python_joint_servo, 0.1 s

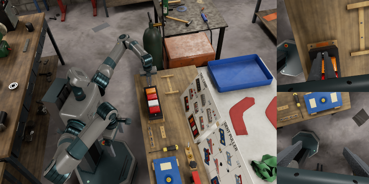R joints 148 48 -101 100 -45 115 -122, 416 -298 446, 0 0 -100, 0 -100 0, 128. L joints 138 84 -126 133 101 -95 159, 380 435 101, 0 0 -100, 93 36 0, 7. Torso joints 628. Base. Camera 805 -856 1541, -25 62 -75, 96 26 -11
right.servo_j([2.587, 0.842, -1.759, 1.740, -0.778, 2.007, -2.127])
right.gripper.move(0.128)
left.servo_j([2.414, 1.469, -2.205, 2.330, 1.766, -1.666, 2.781])
left.gripper.move(0.007)
torso.move(0.628)
base.move(0.000, 0.000, 0.000)

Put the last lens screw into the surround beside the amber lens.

left.servo_j([2.405, 1.463, -2.210, 2.326, 1.759, -1.654, 2.780])
left.gripper.move(0.000)
